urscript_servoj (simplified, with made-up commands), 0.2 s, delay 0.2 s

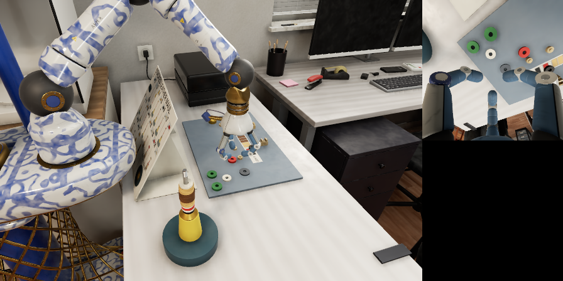R joints -24 45 -44 103 41 49 -67, 518 -75 111, -1 -1 -100, 89 45 -1, 38, tips 0 -27 132, 24 14 133, -23 13 132. Torso joints 577. Base. Camera 284 -670 607, 21 79 -57, 96 -27 -1
servoj([-0.4122, 0.7940, -0.7736, 1.8045, 0.7079, 0.8507, -1.1726])
rq_move(186)
set_thumb([0.000, -0.027, 0.132])
set_index([0.024, 0.014, 0.133])
set_middle([-0.023, 0.013, 0.132])
set_torso([0.577])
set_base([0.000, 0.000, 0.0000])

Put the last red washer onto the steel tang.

servoj([-0.5070, 0.9342, -0.7050, 1.7488, 0.8312, 0.7824, -0.9845])
set_base([0.000, 0.000, -0.0001])
